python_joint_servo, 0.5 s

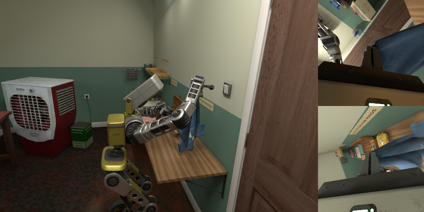R joints 123 32 -80 76 -55 69 64, 492 -25 1242, 32 74 -59, 0 -62 -79, 3. L joints 61 43 -46 140 -108 48 46, 332 -26 1052, 27 -93 -25, 82 36 -44, 3. Torso joints 303. Base. Camera -29 -1246 1570, 19 93 -31, 98 -19 3
right.servo_j([2.153, 0.554, -1.398, 1.323, -0.952, 1.204, 1.121])
right.gripper.move(0.003)
left.servo_j([1.065, 0.752, -0.810, 2.443, -1.878, 0.829, 0.799])
left.gripper.move(0.003)
torso.move(0.303)
base.move(0.000, 0.000, 0.000)

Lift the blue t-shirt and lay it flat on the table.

right.servo_j([2.138, 0.469, -1.428, 1.275, -0.982, 1.137, 1.204])
right.gripper.move(0.000)
left.servo_j([1.186, 0.850, -0.640, 2.451, -1.502, 0.956, 1.014])
left.gripper.move(0.005)
